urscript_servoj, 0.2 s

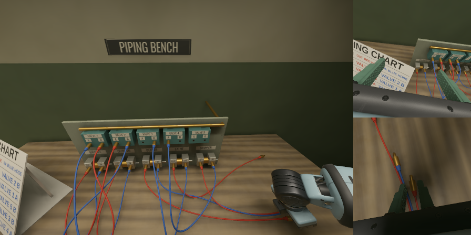R joints 117 66 -124 125 61 -92 153, 365 -417 891, 2 -49 -87, -100 -3 0, 24. L joints 81 129 -45 123 121 -41 -5, 360 516 1251, 83 -9 -55, -11 -99 0, 110. Torso joints 462. Base. Camera 169 0 1405, 87 0 -49, 0 -100 0
servoj([2.0383, 1.1478, -2.1648, 2.1868, 1.0718, -1.6083, 2.6703]) # right
rq_move(199) # right
servoj([1.4126, 2.2591, -0.7872, 2.1551, 2.1108, -0.7123, -0.0859]) # left
rq_move(0) # left
set_torso([0.462])
set_base([0.000, 0.000, 0.0000])

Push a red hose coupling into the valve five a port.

servoj([1.9316, 1.1386, -2.1097, 2.1611, 1.0188, -1.6038, 2.6755]) # right
rq_move(211) # right
servoj([1.4098, 2.2581, -0.7915, 2.1570, 2.1075, -0.7088, -0.0852]) # left
set_torso([0.463])
set_base([0.000, 0.000, 0.0001])
